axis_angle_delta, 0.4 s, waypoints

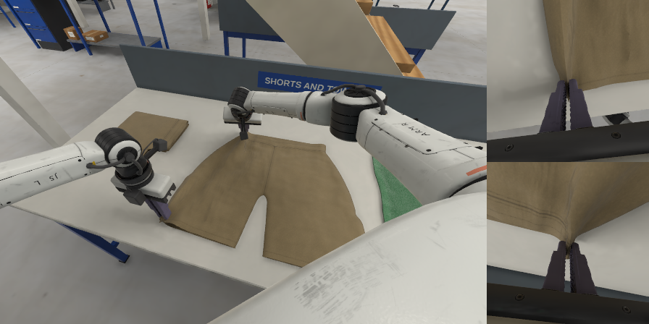R 716 -318 844, 48 -29 -83, 51 86 0, 8. L 474 55 845, -2 -2 -100, -67 -74 3, 7. Base. Head -26 49. Camera 140 -34 1364, 59 -29 -75, -44 -90 0

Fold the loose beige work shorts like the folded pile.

right position: -1.1 -1.4 3.2; rotation: -0.37 -0.57 0.73 1.7; gripper: 0.7
left position: -0.9 -1.6 3.7; rotation: 0.78 -0.62 -0.02 1.6; gripper: 0.7
base: 0.0 0.0 0.0
head: 0.1 0.1
